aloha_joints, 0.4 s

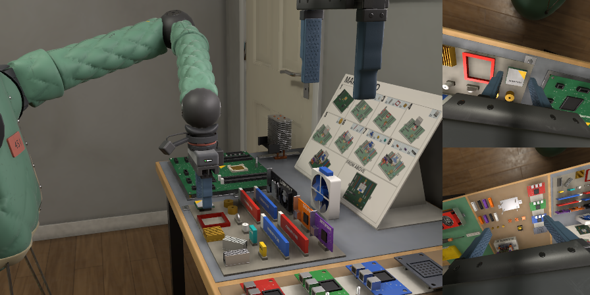R joints 0 112 19 106 -63 101 -158, 576 -591 362, 0 0 -100, 0 100 0, 110. L joints 107 21 -107 124 -83 72 -82, 540 -75 27, 0 0 -100, 1 100 0, 54. Torso joints 502. Base. Camera 324 -1054 435, 25 93 -28, 96 -26 -2
[1.871, 0.372, -1.875, 2.157, -1.446, 1.260, -1.425, 0.49, 0.008, 1.961, 0.333, 1.844, -1.099, 1.764, -2.757, 1.00, 0.502, 0.000, 0.000, 0.000]

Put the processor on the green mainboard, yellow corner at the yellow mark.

[1.872, 0.369, -1.882, 2.158, -1.451, 1.252, -1.421, 0.49, 0.009, 1.962, 0.333, 1.844, -1.098, 1.764, -2.757, 1.00, 0.501, 0.000, 0.000, 0.000]
